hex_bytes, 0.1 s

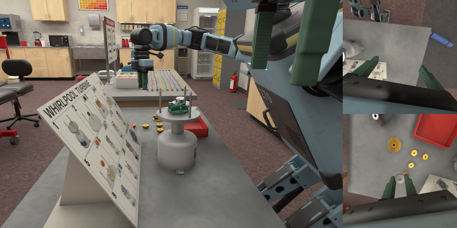R -123 201 954, 0 100 -1, 60 -1 -80, 24. L 123 27 260, 0 100 0, -4 0 -100, 110. Base. Camera 375, 0 32 95, 100 -1 0

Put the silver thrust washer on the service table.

8037FB952800800800DDA800800800800800800000800800800
